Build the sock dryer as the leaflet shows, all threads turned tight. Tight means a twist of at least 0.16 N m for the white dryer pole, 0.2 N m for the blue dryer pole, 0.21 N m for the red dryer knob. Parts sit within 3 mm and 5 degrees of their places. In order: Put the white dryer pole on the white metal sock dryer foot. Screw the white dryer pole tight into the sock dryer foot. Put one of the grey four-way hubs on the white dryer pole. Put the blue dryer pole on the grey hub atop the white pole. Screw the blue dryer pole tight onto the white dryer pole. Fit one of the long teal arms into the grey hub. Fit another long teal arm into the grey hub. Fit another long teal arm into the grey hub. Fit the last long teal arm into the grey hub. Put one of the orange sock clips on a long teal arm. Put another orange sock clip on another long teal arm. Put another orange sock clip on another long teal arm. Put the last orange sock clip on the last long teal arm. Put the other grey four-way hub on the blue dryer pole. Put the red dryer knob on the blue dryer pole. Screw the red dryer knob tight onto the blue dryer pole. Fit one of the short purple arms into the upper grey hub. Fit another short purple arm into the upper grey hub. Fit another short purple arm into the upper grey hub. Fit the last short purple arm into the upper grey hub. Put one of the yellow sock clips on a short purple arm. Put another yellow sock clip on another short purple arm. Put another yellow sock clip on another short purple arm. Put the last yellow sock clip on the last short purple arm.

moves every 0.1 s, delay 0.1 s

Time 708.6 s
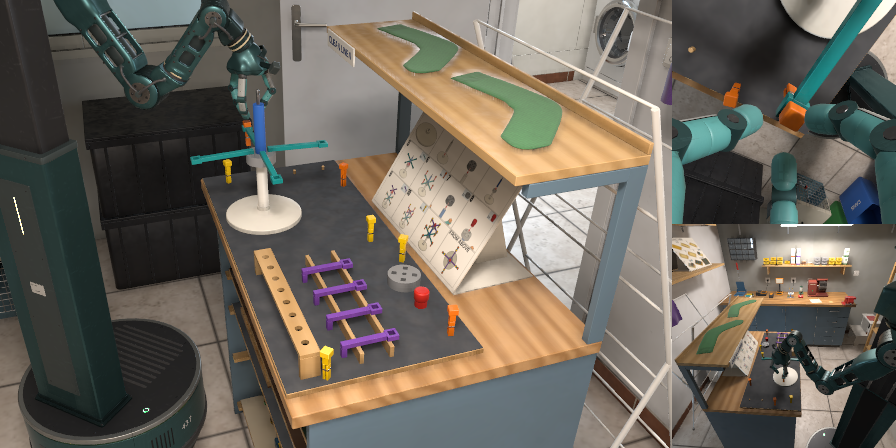C530 R449650645499600497407498464034t500475652i522513653m478513652e387638649

R516532534502487500500t500498500i502501500m498501500
R508544530501490501500
R501547525501494500500
R494547518
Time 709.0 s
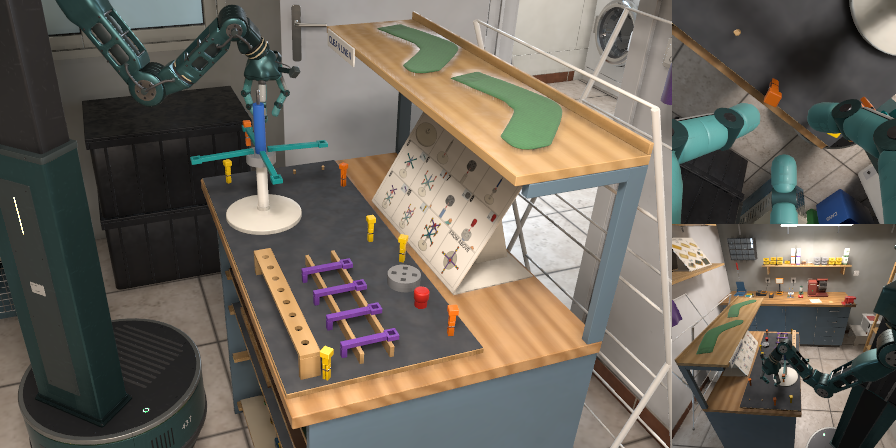C530 R456663660499600499416499446038t500472652i524514653m476514652e384641655

R490543511
R489535504500502499500
R491526499501504499500
R494514498
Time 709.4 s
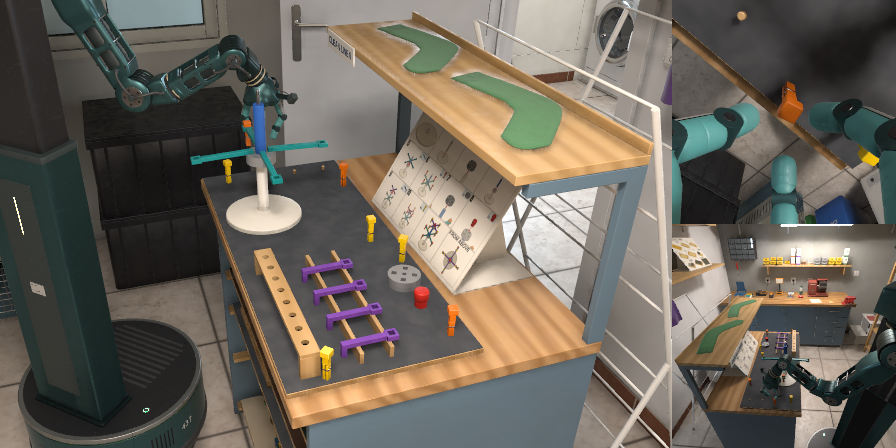C530 R453678664500600500416499446039t500472652i524514653m476514652e376645657

R498505499
hold
hold
R500506499499498500500t500502500i497498500m502499500
